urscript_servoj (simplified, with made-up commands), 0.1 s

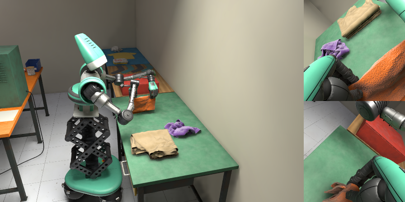R joints 52 22 -50 117 69 -85 -17, 361 61 956, 0 2 -100, 0 100 2, 4, tips 15 33 125, 22 52 126, 4 52 127, -13 48 122, -28 49 109. L joints 65 25 -43 79 83 -88 -49, 541 59 955, 0 -1 -100, 0 100 -1, 3, tips 15 -33 125, 22 -51 126, 3 -51 127, -13 -48 122, -28 -49 109. Torso joints 252. Base. Camera 77 -1810 1841, 22 87 -43, 97 -24 1
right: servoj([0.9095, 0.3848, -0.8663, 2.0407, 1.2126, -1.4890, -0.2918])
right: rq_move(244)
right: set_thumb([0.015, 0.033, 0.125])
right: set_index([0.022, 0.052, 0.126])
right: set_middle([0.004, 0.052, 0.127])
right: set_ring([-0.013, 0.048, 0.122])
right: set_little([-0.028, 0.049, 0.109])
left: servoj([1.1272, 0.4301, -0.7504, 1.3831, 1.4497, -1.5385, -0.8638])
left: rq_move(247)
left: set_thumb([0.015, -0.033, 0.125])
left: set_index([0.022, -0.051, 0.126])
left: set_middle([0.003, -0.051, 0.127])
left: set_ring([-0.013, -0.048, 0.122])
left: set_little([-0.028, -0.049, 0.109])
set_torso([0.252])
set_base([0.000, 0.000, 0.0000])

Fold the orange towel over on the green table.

right: servoj([0.8760, 0.4571, -0.8286, 2.0894, 1.2492, -1.4923, -0.3176])
right: rq_move(255)
right: set_thumb([0.020, 0.074, 0.105])
right: set_index([0.018, 0.028, 0.114])
right: set_middle([0.005, 0.037, 0.119])
right: set_ring([-0.013, 0.047, 0.121])
left: servoj([1.1310, 0.3862, -0.7716, 1.3819, 1.4238, -1.5164, -0.8302])
left: rq_move(255)
left: set_thumb([0.020, -0.075, 0.105])
left: set_index([0.019, -0.028, 0.115])
left: set_middle([0.005, -0.037, 0.119])
left: set_ring([-0.013, -0.047, 0.121])
set_base([0.000, 0.000, -0.0003])
